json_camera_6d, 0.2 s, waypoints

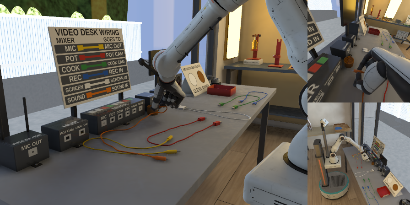R 18 33 1197, -34 82 46, 58 -20 79, 0, tips 24 52 153, 26 79 156, 9 64 88, -14 61 79, -32 60 72. Base. Camera 372, 0 -97 -25
{"arm": {"position": [0.018, 0.033, 1.197], "rotation": [-0.740, -0.537, 0.405, 0.577, -0.198, 0.792], "gripper": 0.000, "thumb": [0.024, 0.052, 0.153], "index": [0.026, 0.079, 0.156], "middle": [0.009, 0.064, 0.088], "ring": [-0.014, 0.061, 0.079], "little": [-0.032, 0.060, 0.072]}, "base": [0.000, 0.000, 0.000]}

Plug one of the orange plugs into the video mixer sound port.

{"arm": {"position": [0.019, 0.034, 1.197], "rotation": [-0.740, -0.537, 0.405, 0.577, -0.198, 0.792], "gripper": 0.000, "thumb": [0.026, 0.059, 0.150], "index": [0.027, 0.071, 0.152], "middle": [0.009, 0.064, 0.088], "ring": [-0.014, 0.062, 0.079], "little": [-0.031, 0.060, 0.072]}, "base": [0.000, 0.000, 0.000]}
